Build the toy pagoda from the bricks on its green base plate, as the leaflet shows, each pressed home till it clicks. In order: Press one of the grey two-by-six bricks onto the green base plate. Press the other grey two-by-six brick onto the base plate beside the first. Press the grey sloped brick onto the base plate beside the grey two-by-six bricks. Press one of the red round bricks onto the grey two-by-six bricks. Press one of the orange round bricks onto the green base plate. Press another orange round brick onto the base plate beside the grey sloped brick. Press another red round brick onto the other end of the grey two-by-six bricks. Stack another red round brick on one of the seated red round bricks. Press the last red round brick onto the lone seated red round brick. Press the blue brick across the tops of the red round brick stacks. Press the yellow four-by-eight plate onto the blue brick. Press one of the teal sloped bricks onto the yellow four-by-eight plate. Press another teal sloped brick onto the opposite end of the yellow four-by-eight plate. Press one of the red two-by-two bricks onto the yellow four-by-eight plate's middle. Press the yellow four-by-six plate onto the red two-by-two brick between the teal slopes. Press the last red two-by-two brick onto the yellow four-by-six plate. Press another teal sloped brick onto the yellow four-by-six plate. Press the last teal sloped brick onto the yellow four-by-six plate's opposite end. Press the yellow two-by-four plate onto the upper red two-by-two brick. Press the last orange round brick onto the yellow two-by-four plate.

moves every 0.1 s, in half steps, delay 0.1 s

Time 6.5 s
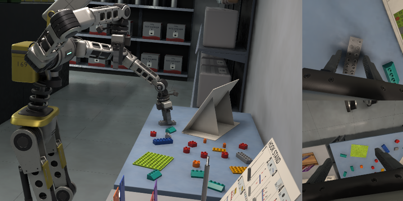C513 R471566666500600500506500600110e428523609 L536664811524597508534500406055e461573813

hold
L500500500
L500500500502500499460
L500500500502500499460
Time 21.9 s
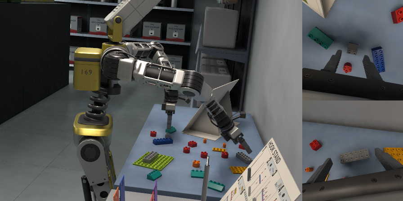C513 R616652691564574520530500405110e543572633 L534653755500600500492500400055e509564814

R512538505
R514544505
R514540505
R511532503
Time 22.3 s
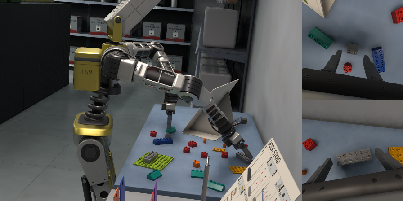C513 R618661692564574520530500405110e543579638 L534653755500600500492500400055e509564814

R509520502500498500500
R504510501
hold
hold
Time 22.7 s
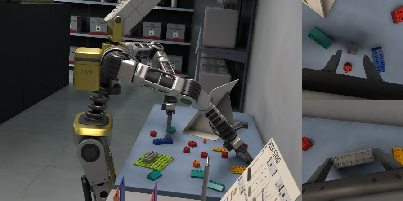C513 R619664693564574520531500405110e542581640 L534653755500600500492500400055e509564814

R500498500500500500460
R500498500500500500460
R500500500500500500460
R500500500500500500490
